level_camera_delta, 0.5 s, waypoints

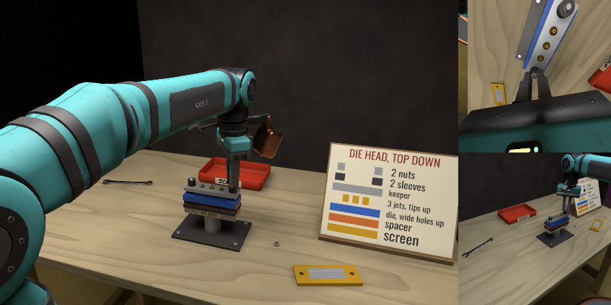R 8 360 707, 0 100 0, -31 0 95, 12. Base. Camera 519, 0 38 93, 100 0 0

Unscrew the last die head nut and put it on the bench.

R500499500500367500488 B500500500
